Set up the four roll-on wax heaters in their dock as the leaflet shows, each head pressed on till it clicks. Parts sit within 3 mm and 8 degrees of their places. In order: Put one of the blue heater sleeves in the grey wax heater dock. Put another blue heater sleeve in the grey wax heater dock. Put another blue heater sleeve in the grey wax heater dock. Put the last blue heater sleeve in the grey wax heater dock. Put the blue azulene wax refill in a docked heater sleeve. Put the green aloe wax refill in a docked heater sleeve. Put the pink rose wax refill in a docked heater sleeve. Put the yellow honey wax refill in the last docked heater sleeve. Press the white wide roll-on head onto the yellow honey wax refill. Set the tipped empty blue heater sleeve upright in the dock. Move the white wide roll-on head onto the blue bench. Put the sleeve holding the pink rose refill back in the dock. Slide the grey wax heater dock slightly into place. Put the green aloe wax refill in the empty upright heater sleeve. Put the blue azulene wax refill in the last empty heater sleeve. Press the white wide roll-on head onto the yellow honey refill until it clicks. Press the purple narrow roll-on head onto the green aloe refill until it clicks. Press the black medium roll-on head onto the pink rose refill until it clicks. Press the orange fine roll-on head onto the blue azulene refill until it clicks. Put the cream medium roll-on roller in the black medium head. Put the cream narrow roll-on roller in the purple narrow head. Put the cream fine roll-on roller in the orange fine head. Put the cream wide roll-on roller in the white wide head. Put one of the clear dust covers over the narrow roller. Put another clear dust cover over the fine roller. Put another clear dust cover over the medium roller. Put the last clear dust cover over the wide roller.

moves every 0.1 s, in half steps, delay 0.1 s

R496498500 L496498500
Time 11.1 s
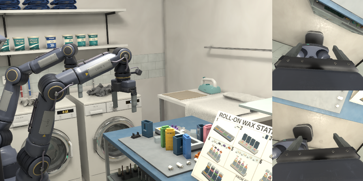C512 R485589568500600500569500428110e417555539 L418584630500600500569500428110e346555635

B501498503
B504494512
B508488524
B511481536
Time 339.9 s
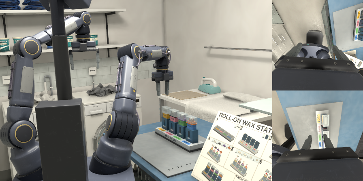C512 R534594658500600500590500544041e493531591 L438547613500600500599500511110e390519559

hold
hold
hold
hold
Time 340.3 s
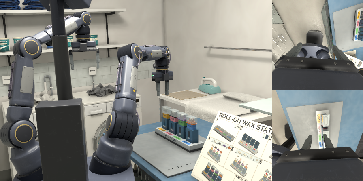C512 R534594658500600500590500544041e493531591 L438547613500600500599500511110e390519559

hold
hold
hold
hold
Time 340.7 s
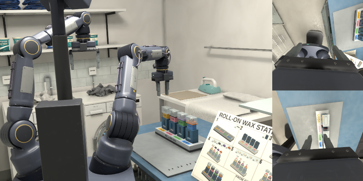C512 R534594658500600500590500544041e493531591 L438547613500600500599500511110e390519559

done
